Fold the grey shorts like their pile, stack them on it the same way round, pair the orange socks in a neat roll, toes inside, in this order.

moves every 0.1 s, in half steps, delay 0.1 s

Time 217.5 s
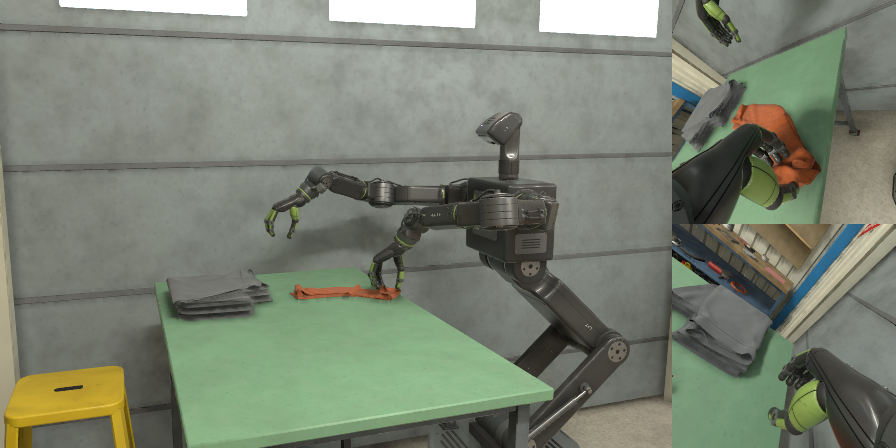C509 R456590755483598495405482473040t515519625i521574626m504574625r487575622l472576609e542564815 L541620705506600497589493455038t515479625i521427626m504427625r487426622l472424609e602556632

L510506496506500510500
L510508496506500513500
L510512496508500516500
L508516498509500518500t500499500i500501500m500501500r500501500l500501500
L506518499508500516500
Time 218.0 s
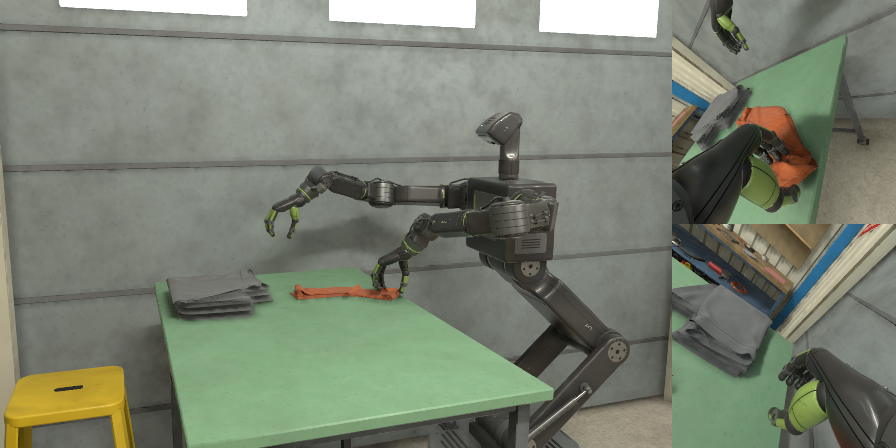C509 R456590755483598495405482473040t515519625i521574626m504574625r487575622l472576609e542564815 L542623704494600503589507455044t515482625i521424626m504423626r487423622l472421609e608562627

L504514500507500512500t500496500i500504500m500504500r500504500l500504500
L501506502504500507500t501493499m500502500r500506500l500506500
L498506504502500503500t501485497i500506499m500503499
L496504505t502475493i499511497m500506498r500504500l500504500
L495502503t503471490i499515496m500509498r500503500l501503500
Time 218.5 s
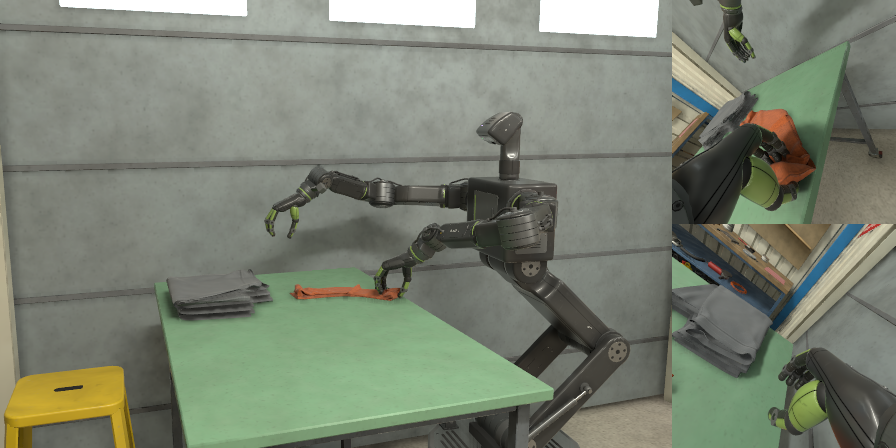C509 R456590755483598495405482473040t515519625i521574626m504574625r487575622l472576609e542564815 L542625704486599508588516455027t515471623i521430625m504428625r487429622l472427609e610565626

L495496503495500491500t502480493r500504500l501504500
L496492505488500481500t501493498i500506499m500505499r500505500l500505500
L496492505487500480500t500500501i500504500m500502500r500505500l500505500e464460522
L496492505491500482500t500502502
L498494504491500482500t500505502i500501500m500499501r500501500l500501500
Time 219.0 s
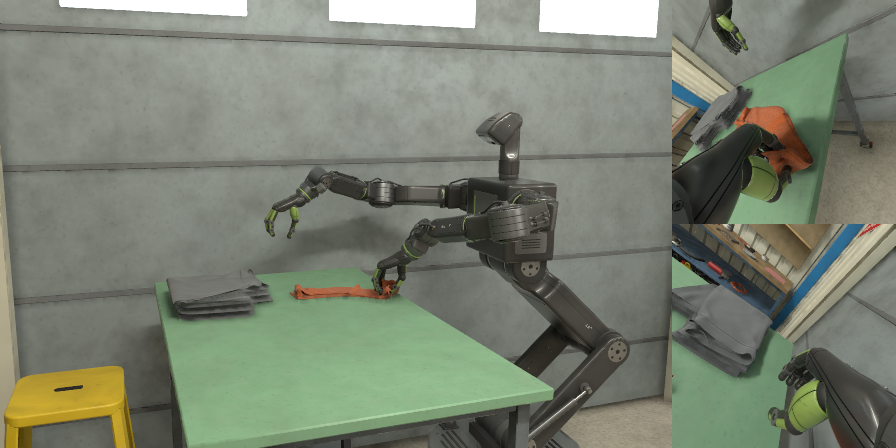C509 R456590755483598495405482473040t515519625i521574626m504574625r487575622l472576609e542565815 L541625705498600501589502455005t516457620i520438624m504436623r487436622l472434609e603559630

L498494504491500482500t499510503i501498501m500498501r500498500l500498500
L495494503488500477500t499513503i501495501m500497501r500496500l500496500
L493494504485500472500i500496501m500499501r500497500
L494494506487500475500
L496494505490500480500t500501501i500498501m500499501r500503500l500503500
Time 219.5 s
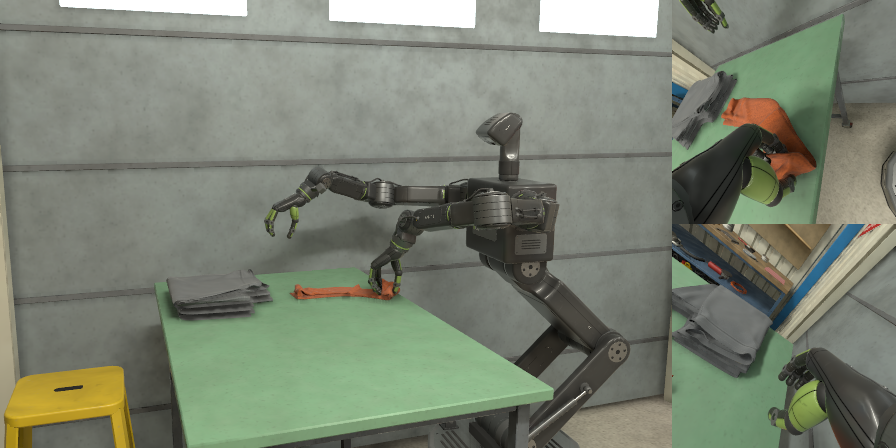C509 R456590755483598495405482473040t515519625i521574626m504574625r487575622l472576609e542565815 L540623705520597490587478456022t515471624i521434625m504434625r487433622l472431609e594553638

L497496502490500483500t500501500i500500501m500501500r500501500l500501500
L497496502488500481500t500499500r500503500l500503500
L495496503490500480500t500495499i500503499m500502499r500504500l500504500
L495498503490500480500t501490498i500505498m500503499
L496498505488500481500t501487497i500506498m500504499r500503500l500503500
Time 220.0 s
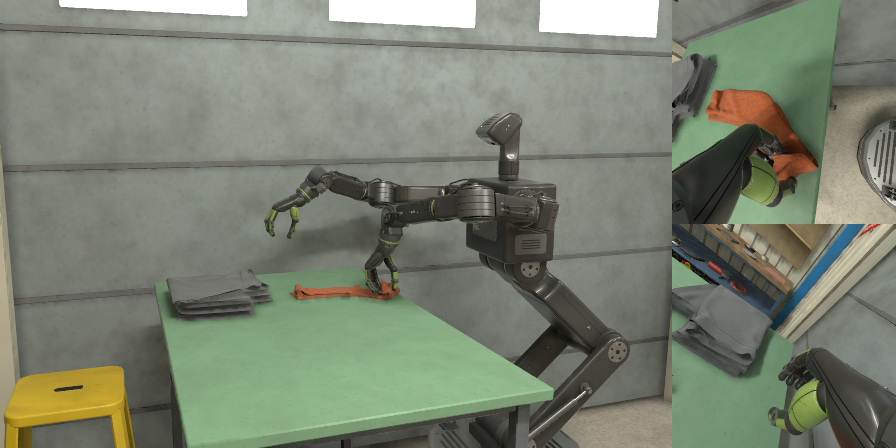C509 R456590755483598495405482473040t515519625i521574626m504574625r487575622l472576609e542565815 L539622706537591482581458459019t515469624i521436625m504435625r487437622l472436609e586552646

L496498505490500483500
Lr500502500l500502500
Lt500500501i500501500r500502500
L503496498500500500500t500503501i500500501m500500501l500502500
Lt500504501i500499501r500502500
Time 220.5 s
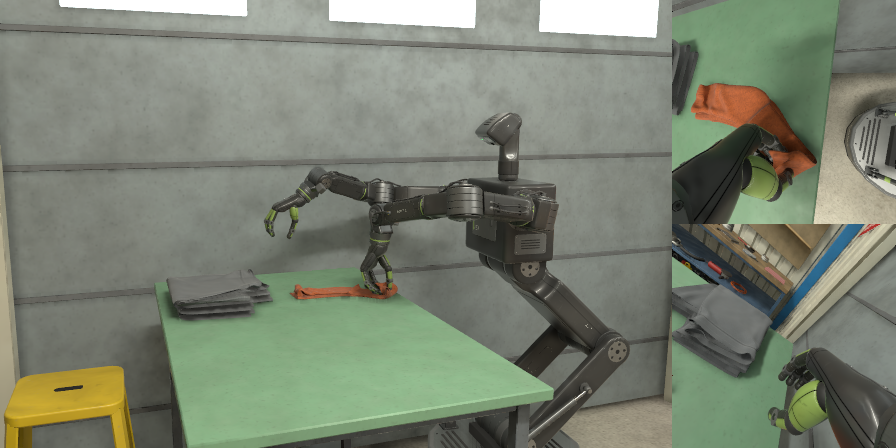C509 R456590755483598495405482473040t515519625i521574626m504574625r487575622l472576609e542565815 L539622706546586477576448461006t516460622i521440624m504438624r487441622l472439609e583551651

Lr500502500l500502500
Lt499503501
hold
L500498500504500507500l500499500
L500498500510498520500t500502500i500499500r500497500l500497500
L499496498513498529500t500504500i500498500m500499500r500494500l500494500e531496462
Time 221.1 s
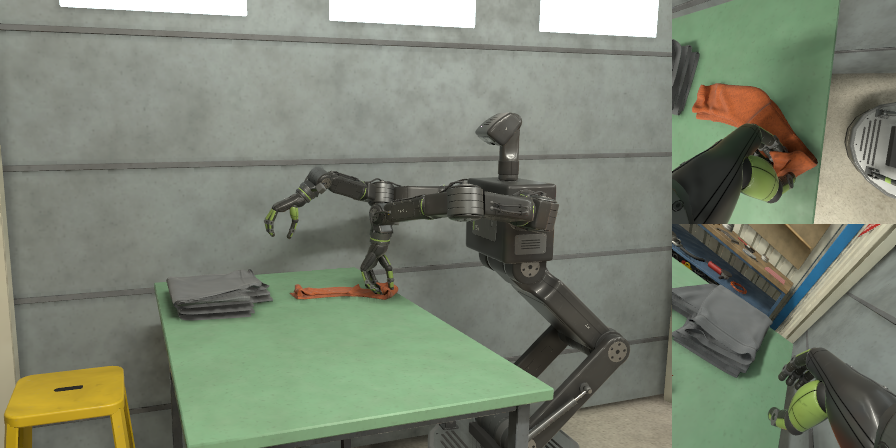C509 R455590755483598495405482473040t515519625i521574626m504574625r487575622l472576609e542565815 L538622706543588478578452460012t515465624i521439625m504438625r487443622l472440609e585552648

L499494498514498531500t500504501r500494500
L500496500514498527500t500505501i500496501m500496501r500494500l500494500
L501498502511500521500t500503500i500498500m500498500r500497500l500497500
L500498504509500518500t500505500i500495500m500495500r500495500l500495500
L500496504510500517500t500501500i500499500m500499500r500499500l500499500
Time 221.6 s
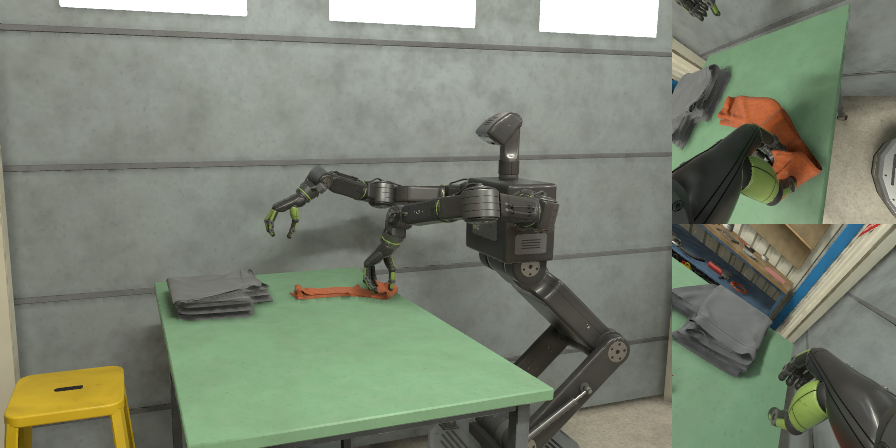C509 R456590755483598495405482473040t515519625i521574626m504574625r487575622l472576609e542564815 L537622707520597490587477457021t515471624i521435625m504435625r487434622l472432609e592552640

L499496503510500517500t500506500i500494500m500494500r500494500l500494500
L499494503509500518500t500501500i500498500m500498500r500498500l501499500
L499494503508500516500t500507500i500493500m500493500r500493500l501493500
L499494503508500516500t500502500i500499500m500498500r500499500l500499500
L502492503509500518500t500506500i500495500m500495500r500495500l500495500
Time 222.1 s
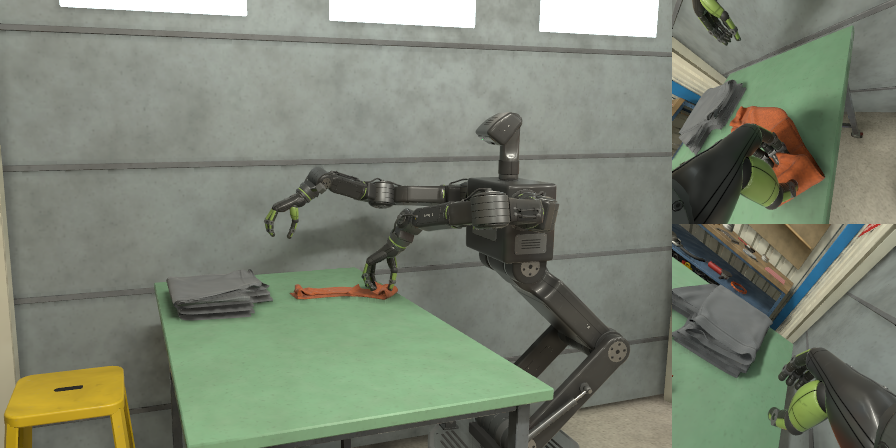C509 R456590755483598495405482473040t515519625i521574626m504574625r487575622l472576609e542564815 L535621708504600498590495456035t515478624i521428625m504428625r487427622l473426610e597555635

L504490500511500521500t500501500i500499500m500499500r500499500l500499500
L506490499512500523500t500504500i500496500m500496500r500496500l500495500
L509490499513500525500t500501500i500499500m500499500r500499500l500499500
L511490498512500523500t501502500i500499500m500498500r500498500l500498499
L512490497509500518500t501500500m501500500r500500499l500500499
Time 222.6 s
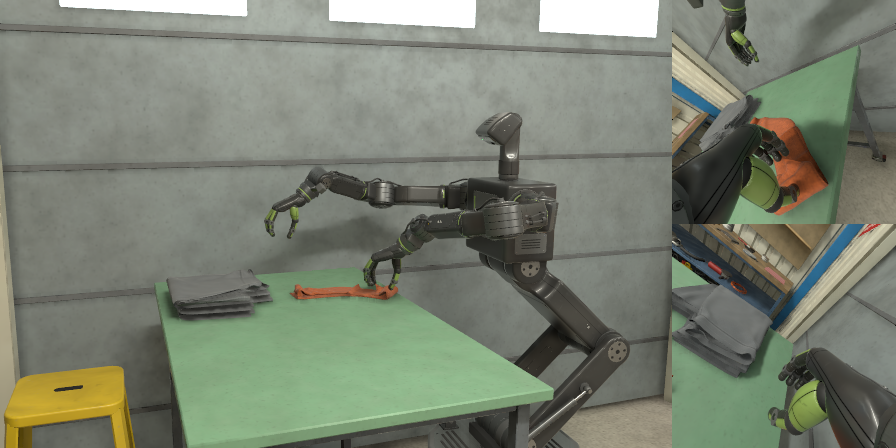C509 R456590755483598495405482473040t515519625i521574626m504574625r487575622l472576609e542564815 L536619708483598509588519457042t514481624i521424625m504424625r487424622l472422610e606562628

L514490496508500516500e527518483
L514492496508500516500t500499500i500501500m500502500r500501500l500502500e527516483
L516494495t500497500m500501500r500506500l500506500
L519498493497500495500t500491499i500505500m500502500
L516498495492500484500t500496500i500502500r500505500l500504500
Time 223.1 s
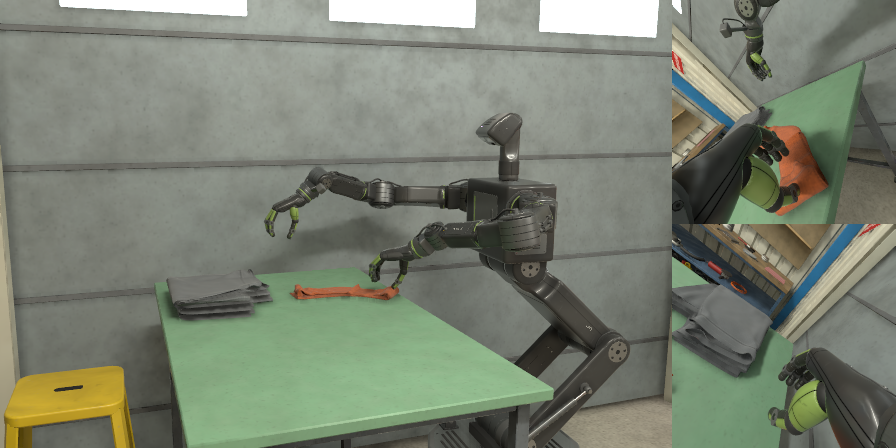C509 R456590755483598495405482473040t515519625i521574626m504574625r487575622l472576609e542565815 L539617707472595514585531458039t515480624i521425625m504425625r487428621l472426609e612565625

L511504498490500480500t500492498i500504499m500504499r500498500l500497500
L506506499489500479500t500496499m500503499
L506506499489500479500t500501500i500501500m500501500
L506510499491500482500t500508502i500497501m500497501r500498500l500498500
L506516499493500488500m500498501r500499500l500500501
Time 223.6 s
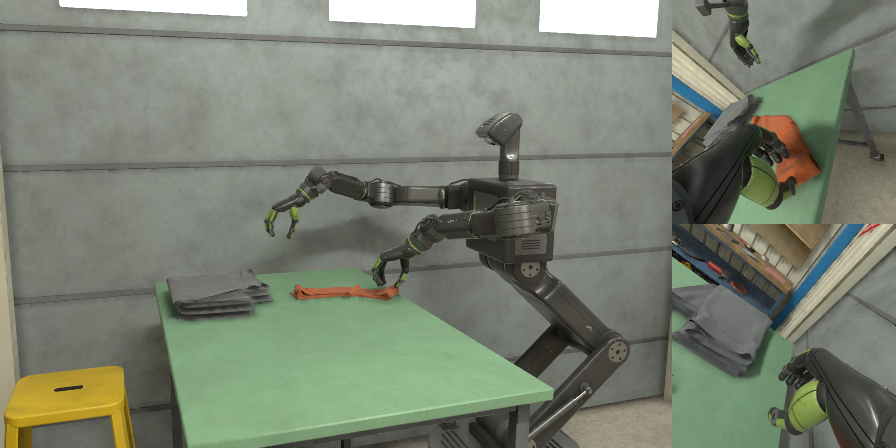C509 R456590755483598495405482473040t515519625i521574626m504574625r487575622l472576609e542565815 L542619706490599505589511456030t515474623i521429625m504428625r487427621l472424609e607558628

L506520499498500497500
L506520499505500509500l500501500
L504512500505500511500
L504504500502500508500
hold
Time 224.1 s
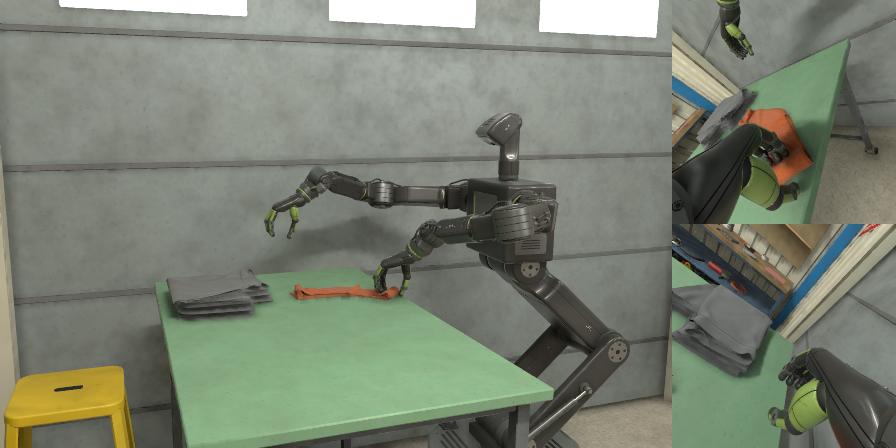C509 R456590755483598495405482473040t515519625i521574626m504574625r487575622l472576609e542565815 L542624705489599505589513456038t515480625i521427625m504427626r487426621l472425609e608562627

L501498502
Lt500498500i500501500m500502500r500501500l500501500
L500500500501504502500t500495499i500502500r500507500l500506500
L498504501503510505500t500490498i500504499m500503499l500506500
L498506501503508505500t500496499i500502499r500506500l500505500
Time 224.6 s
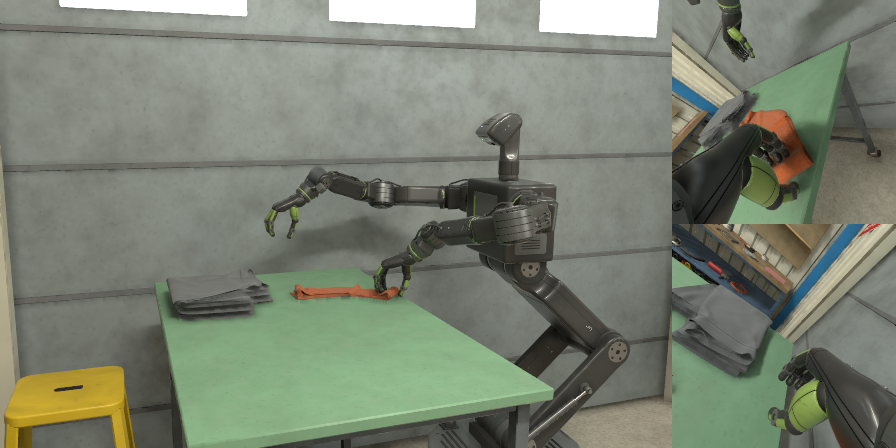C509 R456590755483598495405482473040t515519625i521574626m504574625r487575622l472576609e542565815 L542624705487599507588515454033t515476624i521428625m504428626r487430621l472428609e609563627

L497502502502504503500t501491498i500505499m500503499l500503500
L497500502t500500501i500503501m500504501l500501500
L498498504501500502500t499500501l500501500
L498498504500500500500t499501501i500503500m500504500r500501500l500502500
L496496505498500497500t500493499i500504499r500504500l500505500
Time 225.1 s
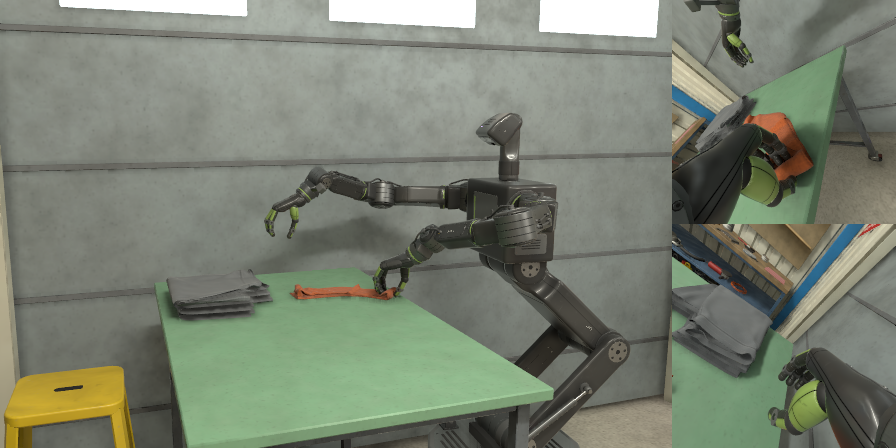C509 R456590755483598495405482473040t515519625i521574626m504574625r487575622l472576609e542565815 L541625706485598509586518452023t515471624i521433625m504434626r487434621l472432609e609563627

L494496506494500490500t502480494i500511497m500506498r500505500
L494496506491500485500t504469487i499516495m500508497l501504500
L494494506488500481500t503473487i499516495m500508497r500503500
L493494504486500478500t503478489m500507498r500503500l500503500e461460531
L493494504486500478500t503478489i500516494m500508497e462460533
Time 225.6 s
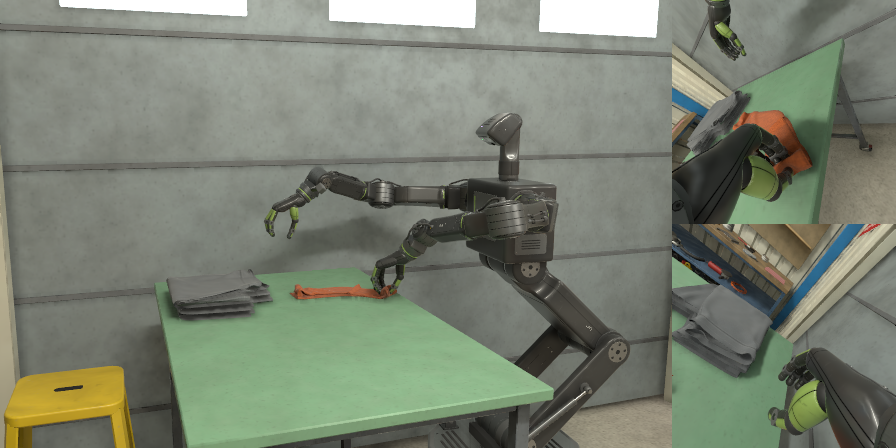C509 R456590755483598495405482473040t515519625i521574626m504574625r487575622l472576609e542565815 L540624707498600502587503451004t516458621i520439624m504439624r487440621l473438609e601556632

L494496506488500481500r500503500l500503500
L496498505490500483500t503478490m500508498
L498496504490500483500t502479490i499515495l500502500
L497496502488500481500t502477489i499516494r500501500
L495498503488500477500m501508497r500502500l500502500
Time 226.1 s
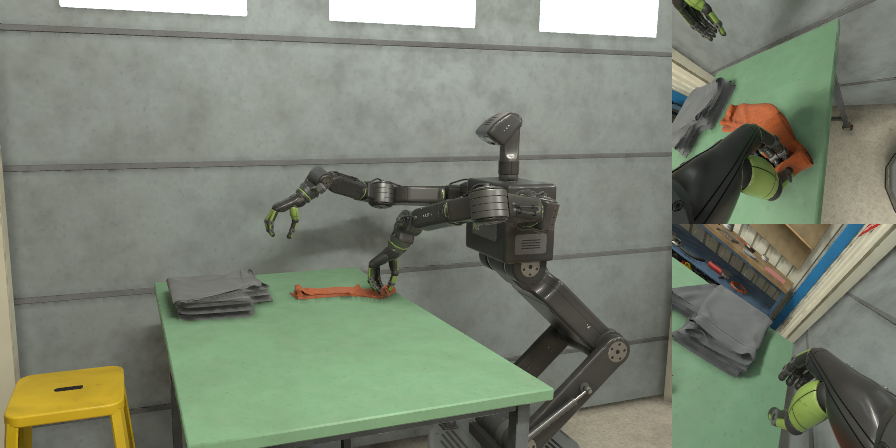C509 R456590755483598495405482473040t515519625i521574626m504574625r487575622l472576609e542565815 L539623707516598491586482452003t517459622i521440625m503441625r487443621l472442609e593550640

L493498504489500479500t503474486i499518493m501509496
L496498505490500483500t503473486
L499498503494500490500i498518493
L501498502497500495500t502472485m500509496r500501500
Lt503471485i498518493l500501500
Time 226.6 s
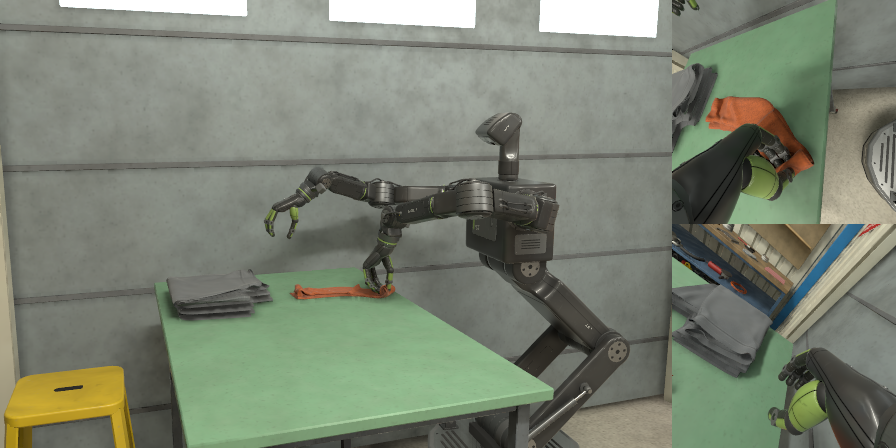C509 R456590755483598495405482473040t515519625i521574626m504574625r487575622l472576609e542564815 L538623708531594483582465454003t517459622i521441625m504442624r487445621l472443609e588549646

Lt503471485i499519493
Lm501509497
Lm501510496r500501500l500501500
Lt503470484i498519492
Lt503469484m501510496r500502500l500501500
hold
Li499520492
hold
Lm500510496l500501500
L499498503496500493500t503468483m500511495
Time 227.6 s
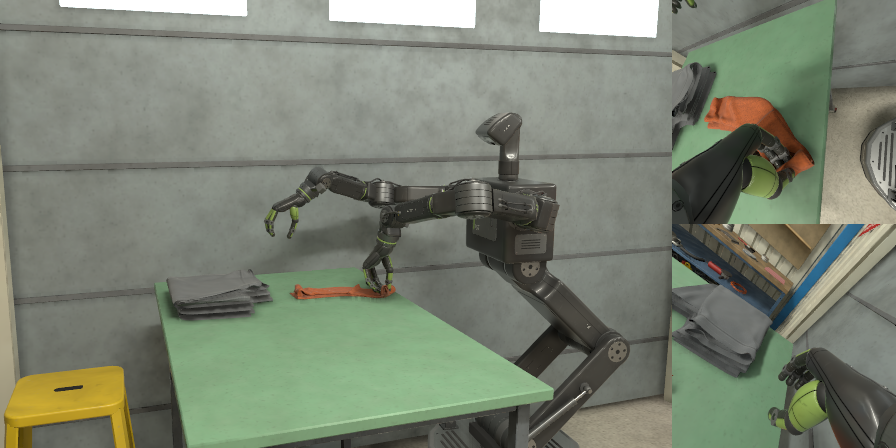C509 R456590755483598495405482473040t515519625i521574626m504574625r487575622l472576609e542564815 L538623708531593483581464454003t517460623i522442625m504442625r487448621l472446609e587549646

L494496506492498486500
L493496507490500483500i497520491r500501500
L491496505490500483500
L489496505486500478500
L488494507482500471500
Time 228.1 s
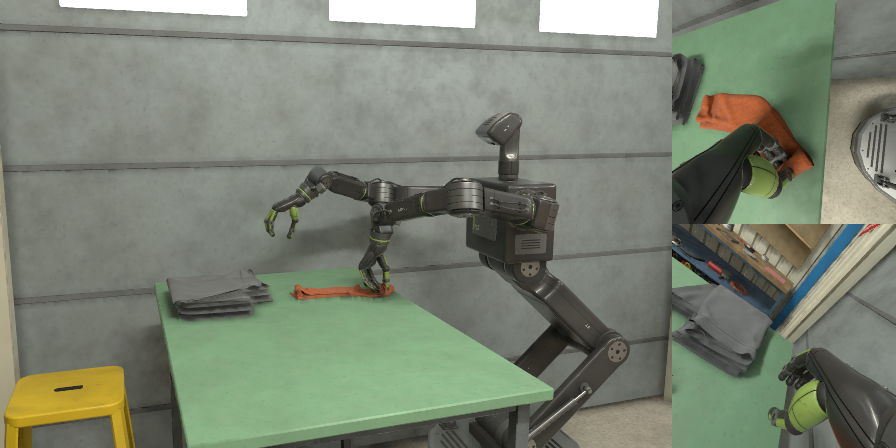C509 R456590755483598495405482473040t515519625i521574626m504574625r487575622l472576609e542564815 L536622709544587476576450458001t516459623i518441625m503443625r487449621l472446609e580549655

L489496509482500471500
L489498509485500472500
L488500507485500472500
L488502507483500473500
L488504507484500474500
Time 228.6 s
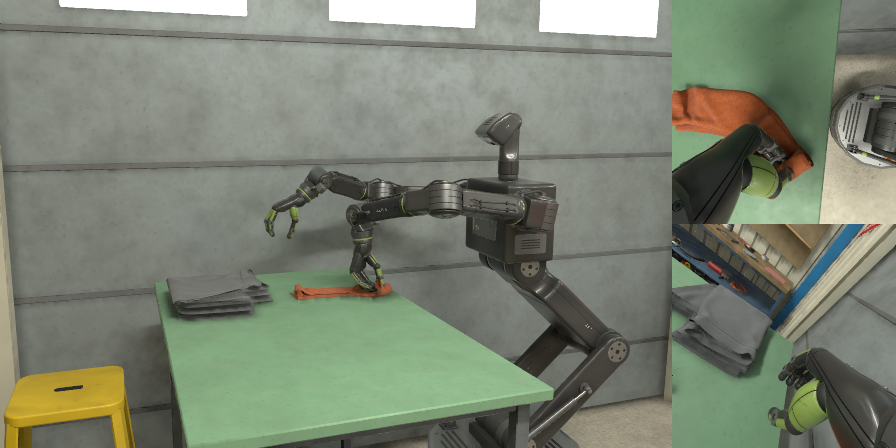C509 R456590755483598495405482473040t515519625i521574626m504574625r487575622l472576609e542564815 L533621711565567464558425468001t516458623i517441625m503443625r487449621l472446609e571554674

L490504506486500478500
L495504503492500486500
L498502501t503473486i503519493m502509496
L499500498504500507500t502479491i503515495m501507497
L501498497509500518500t501482492i501514495m501506497
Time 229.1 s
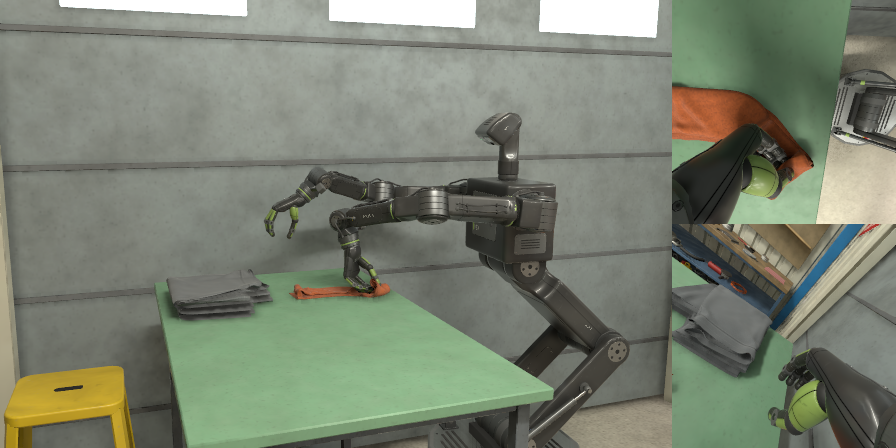C509 R456590755483598495405482473040t515519625i521574626m504574625r487575622l472576609e542564815 L531622712573554459548416474001t518458623i520442626m504444625r487449621l472446609e568558683

L502496499512500523500t499487495i499510496m500504498r500498500l500499500
L502496499514500522500t498498499i500505498m501501499r500495500l500496500
L502494499513500520500t497504501i501501500m500499500r500494500l500494500
L502494499513500520500t497505501i501500500m500499500r500494500l500494500
L504494500513500520500t497504501m500499500
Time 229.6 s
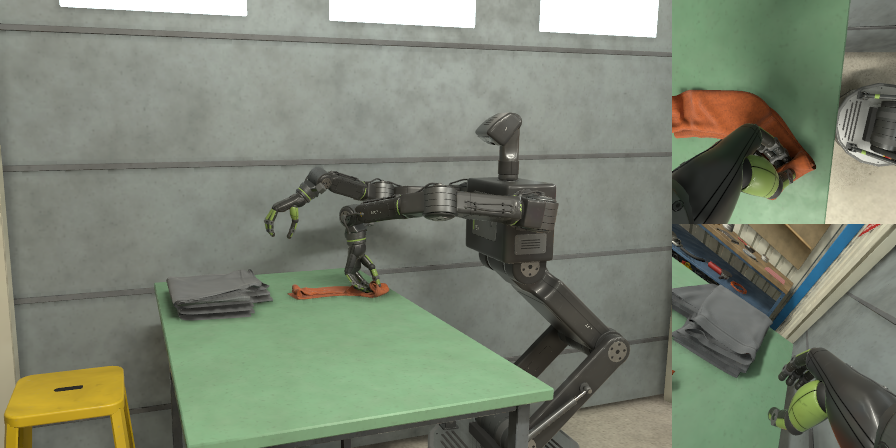C509 R456590755483598495405482473040t515519625i521574626m504574625r487575622l472576609e542564815 L530622712561572466563430465006t516463624i521442626m504442625r487444621l472442609e572553670

L504494500511500521500t498504501i500499500m500498500r500497500l500497500
L502494499511500521500t499503500
L502496499512500519500t500502500i500498500m500498500r500498500l501498500
L502496499512500519500t501500500
L502496499512500519500t501501500i500498500m500498500r500498500l500498500
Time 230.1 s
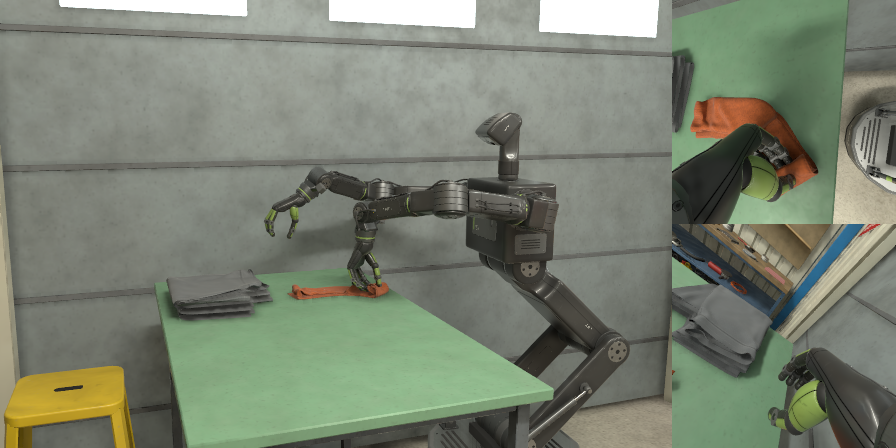C509 R456590755483598495405482473040t515519625i521574626m504574625r487575622l472576609e542564815 L529622712546585474574447459013t514468625i521440626m504440625r487439621l473437609e577551659

L502494499512500519500
L503496501512500519500t500502500i500497500m500497500r500498500l500497500
L503496501510500520500i500498500m500498500l500498500e520494471
L502496499510500520500t500502500i500497500m500497500r500497500l500498500
L502494499510500517500
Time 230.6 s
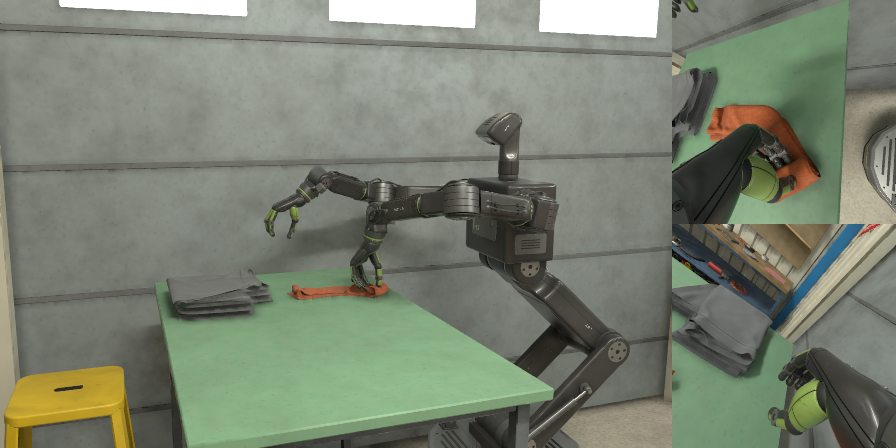C509 R456590755483598495405482473040t515519625i521574626m504574625r487575622l472576609e542564815 L529621713529594483582466454018t515469625i521437626m504437625r487437621l472434609e583550651

L504496500510500517500t500503500i500497500m500498500r500497500l500497500
L504496500512500519500l500498500
L502496499510500517500t500503500i500498500m500498500r500498500l500497500
L502494499510500517500
L504490500510500520500t500503500i500498500m500497500r500498500l500497500
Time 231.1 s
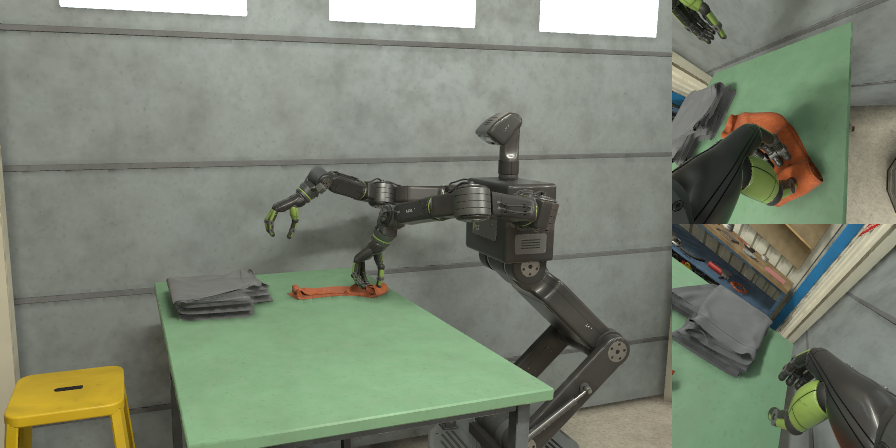C509 R456590755483598495405482473040t515519625i521574626m504574625r487575622l472576609e542564815 L528621713513599493587485452025t514473625i521433626m504434625r487433621l472431609e588552644

L504490500510500520500
L504488500512500519500t501503500i500497500m500497500r500496500l500497500
L508486498513500520500
L511482495511500521500t500503500i500497500m500497500l500498500
L513484494
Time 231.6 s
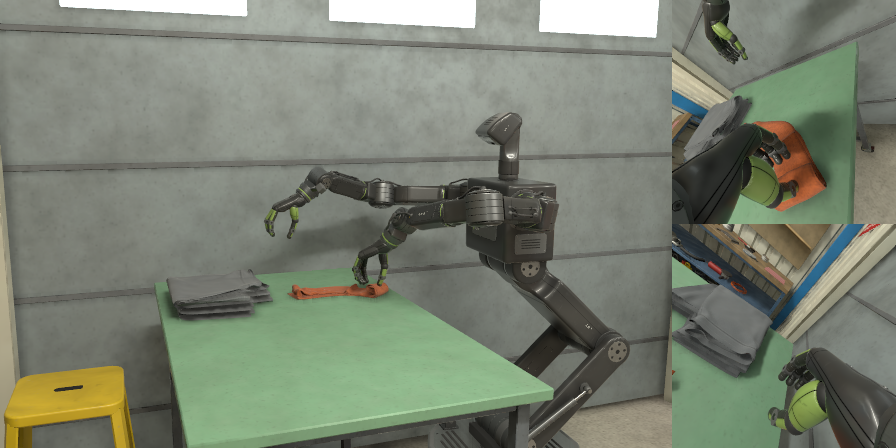C509 R456590755483598495405482473040t515519625i521574626m504574625r487575622l472576609e542564815 L529618713494600503587507452032t515477625i521430626m504430625r487429621l472427609e596555636

L515488493t500503500i500497500m500497500r500498500l500497500e514492489
L518496491e514492489
L520500490
hold
L505500497
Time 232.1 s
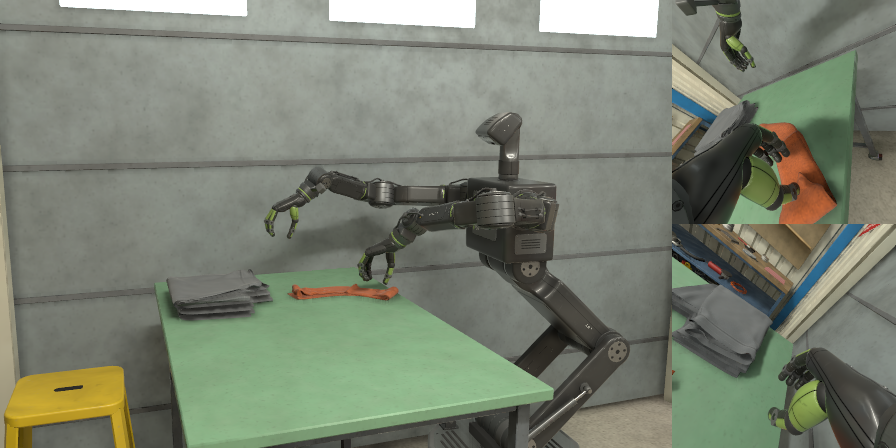C509 R456590755483598495405482473040t515519625i521574626m504574625r487575622l472576609e542564815 L532616711491599505587510452038t515480625i521427626m504426626r487426622l472424609e599554634

hold
hold
L516500492499506494500
L532504483496508490500t500499500i500501500m500501500r501501500l500501500
L537508480495506491500
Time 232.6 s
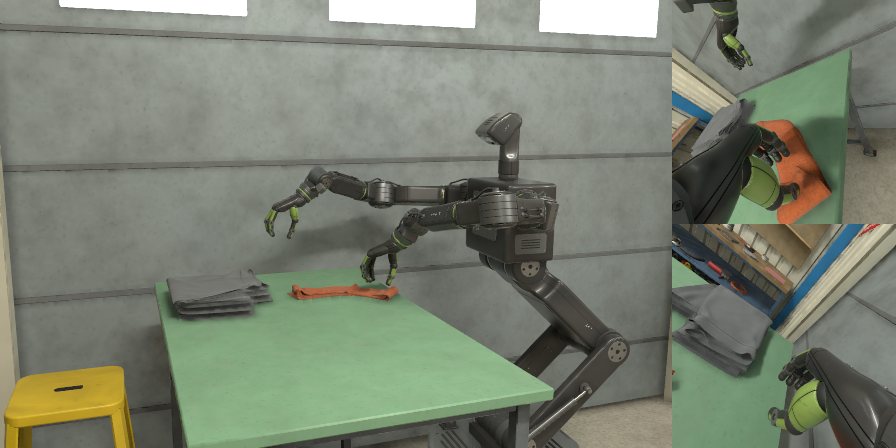C509 R456590755483598495405482473040t515519625i521574626m504574625r487575622l472576609e542564815 L536617709495600504586506449038t515480625i521427626m504426626r487427622l472424609e601553632

L532514480496502493500t500497500i500502500r500502500l500502500
L524518485501500502500m500502500
L516518492508500514500m500501500r500502500l500503500
L513518494512500519500t500498500i500502500m500503500
L513516494510500517500m500501500r500502500l500502500
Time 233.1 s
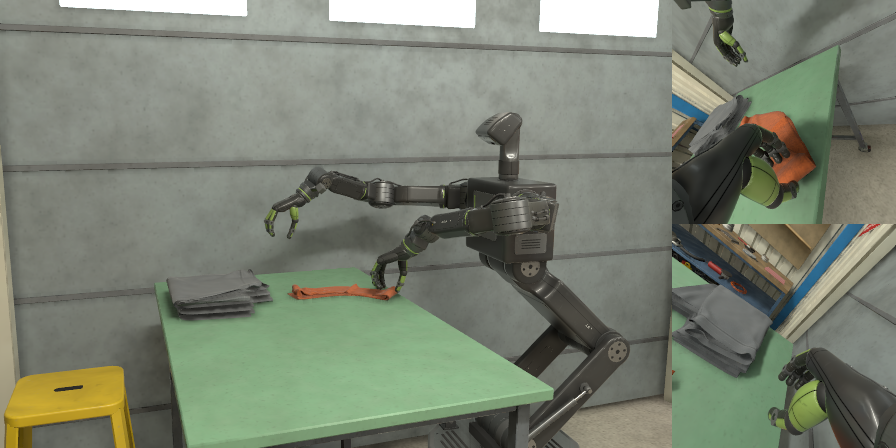C509 R456590755483598495405482473040t515519625i521574626m504574625r487575622l472576609e542564815 L541622705489599507585513449033t515477625i521429626m504429625r488429621l472427609e609559627

L508514498507500512500t500494498i500504499m500502499
L503512501t500496500i500504500m500504500r500504500l501503500
L498508504502500503500t500494499i500503500m500502500r500506500l501506500
L498502504502500503500t500498500i500503500m500504500r500504500l500504500
L499502503502500503500t500494499i499504499r500505500l500505500
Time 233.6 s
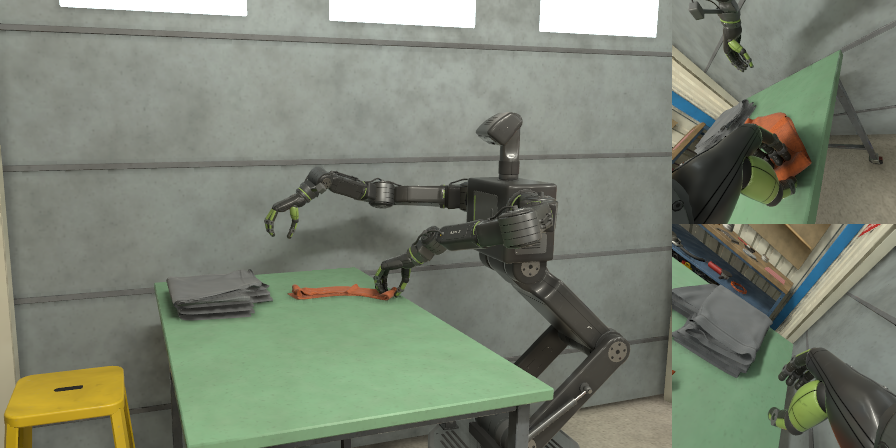C509 R456590755483598495405482473040t515519625i521574626m504574625r487575622l472576609e542564815 L541625705483598511584521449022t515470624i521434625m504433625r488435621l473433609e611564625

L498500504502500503500t501485495i499509497m500505498l500504500
L496498505498500497500t503474490i499514495m501507497r500503500l500504500
L494496506492500486500t503474488i500515495m501507497r500502500
L494494506487500480500t503479490i500514495m500506498e461454524
L494494506485500476500t503479490m500506498r500502500l500502500
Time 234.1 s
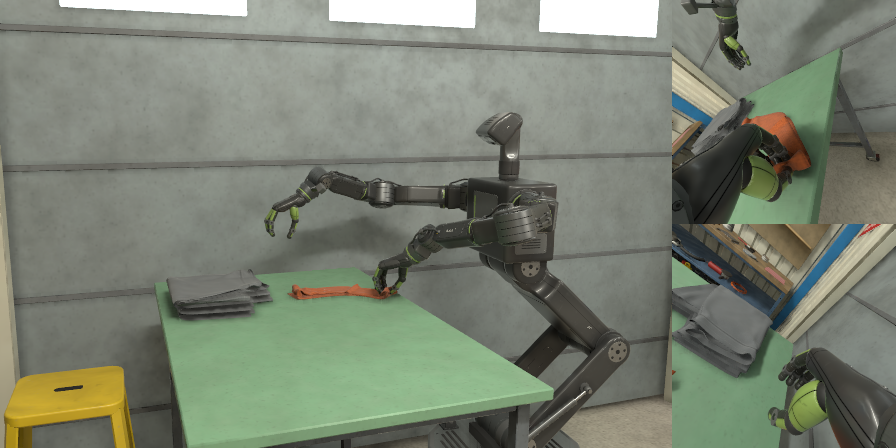C509 R456590755483598495405482473040t515519625i521574626m504574625r487575622l472576609e542564815 L540625706490599507585512449003t516457620i521440624m504438623r488439622l472438609e606560628

L494494506486500478500t503479489i499516494m500507498r500502500
L496494505488500481500r500503500l500503500
L498496504487500482500t502480490i499516495m500507498
L496496505487500482500m500507498r500502500
L496496505487500480500m500507498l500501500
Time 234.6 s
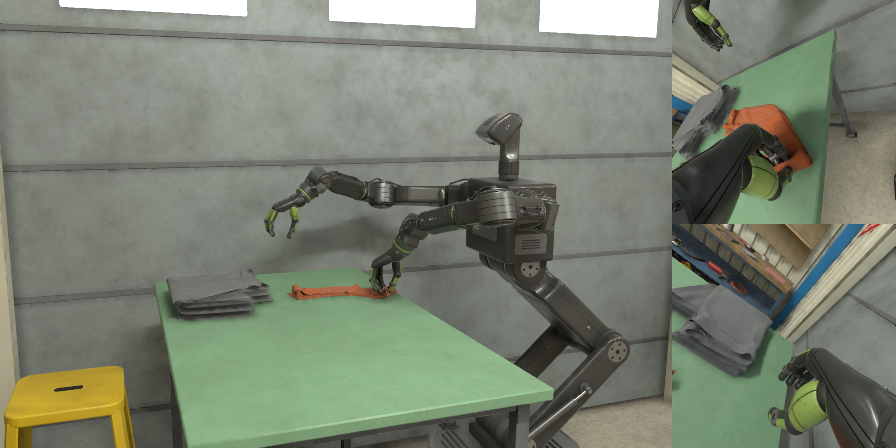C509 R456590755483598495405482473040t515519625i521574626m504574625r487575622l472576609e542564815 L539624707509599495585490449002t517457621i522440625m504440624r488443622l472441609e597551636

L495498503486500478500t502479490i499516494r500502500l500502500
L495498503485500476500t502480491m501507498
L496498505486500478500t502477489i498517494m501508497r500502500
L496498505490500483500t502474487i498518493m500509497l500501500
L499496503494500490500t503473486i498519493
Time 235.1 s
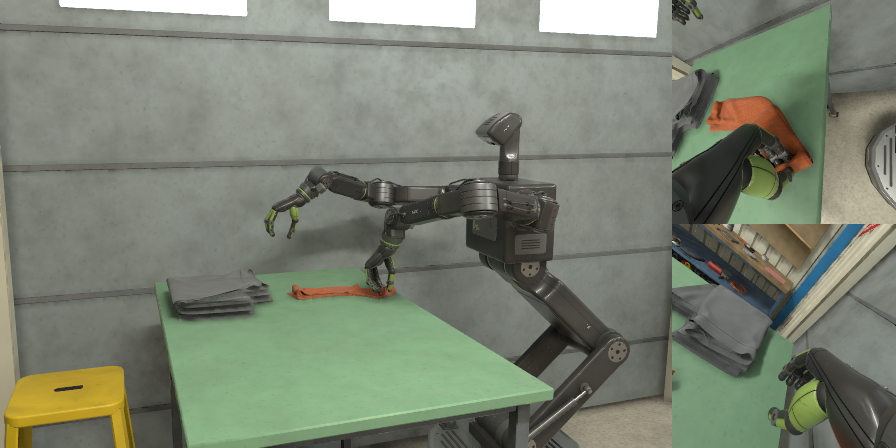C509 R456590755483598495405482473040t515519625i521574626m504574625r487575622l472576609e542564815 L538623707529594484581467451001t517458622i521441625m504441624r488445622l472443609e589548644

Li499519492m500509496r500502500l500502500
Lt503472485i499520492
Lm501510496r500502500
hold
Lt502471485l500501500
Li496520492
